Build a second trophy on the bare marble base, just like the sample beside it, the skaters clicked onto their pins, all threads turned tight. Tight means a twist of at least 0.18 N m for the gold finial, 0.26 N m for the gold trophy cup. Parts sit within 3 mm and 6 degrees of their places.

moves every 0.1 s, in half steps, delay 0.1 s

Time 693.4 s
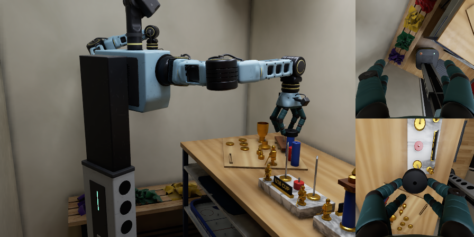C514 R596583532500600501404500474043t519471631i519530631m481527631r481474630e530530493 L465552692500600500573500432112t519566631i519434631m481434631r481566631e392519699

R527536401498578500500
R517564433498554498500
R509590463498532498500
R503606483e511512504
R499612494e513514505
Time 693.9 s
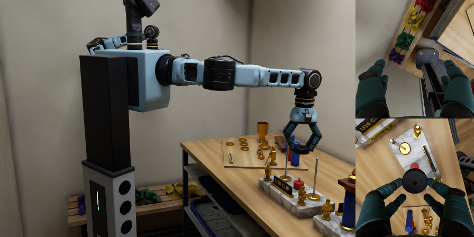C514 R601597515500600500402500520043t519471631i519530631m481527631r481474630e528530493 L465552692500600500573500432112t519566631i519434631m481434631r481566631e392519699

R497598496e513514505
R495574497
R496544499
R496522499
hold
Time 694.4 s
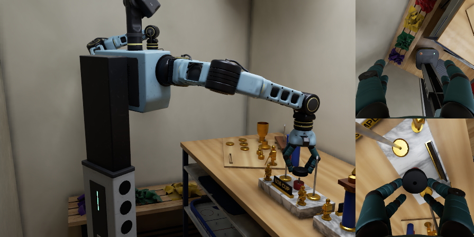C514 R601611515500600500402500520043t519471631i519530631m481527631r481474630e531532494 L466552692500600500573500432112t519566631i519434631m481434631r481566631e392519699

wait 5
R496496501
hold
hold
R498498500
hold
hold
R498504500
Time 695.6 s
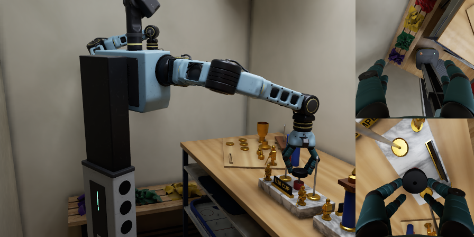C514 R601612515500600500402500520043t519471631i519530631m481527631r481474630e531532494 L465552692500600500573500432112t519566631i519434631m481434631r481566631e392519699

R498508500
R496514501
R496518501
R496522501
R498522500
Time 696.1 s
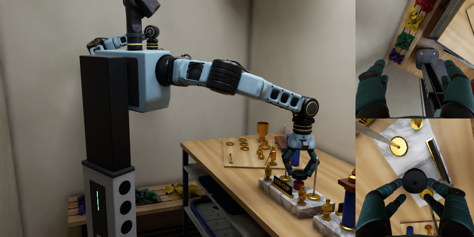C514 R601615515500600500402500520043t519471631i519530631m481527631r481474630e532533494 L465552692500600500573500432112t519566631i519434631m481434631r481566631e392519699

R498518500
R498514498
hold
hold
hold
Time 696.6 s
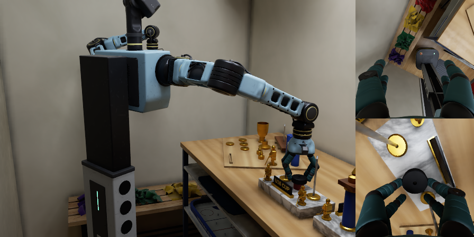C514 R601618515500600500402500520043t519471631i519530631m481527631r481474630e533533495 L465552692500600500573500432112t519566631i519434631m481434631r481566631e393519699

R498500500t500502500i500498500
Rt500501500i500499500
Rt500499500i500501500m500501500r500499500
Rt500497500i500503500m500504500r500496500
Rt500494500i500505500m500506500r500494500
Rt500492500i500507500m500509500r500491500
Rt500495500i500505500
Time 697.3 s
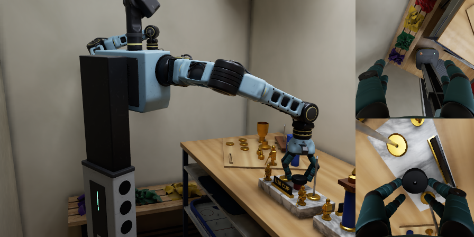C514 R601618515500600500402500520050t519467631i519533631m481530631r481470630e533533495 L465552692500600500573500432112t519566631i519434631m481434631r481566631e393519699

Rr500494501
R496496499i500501500
R496482499
R498464500
R498432500e480498490
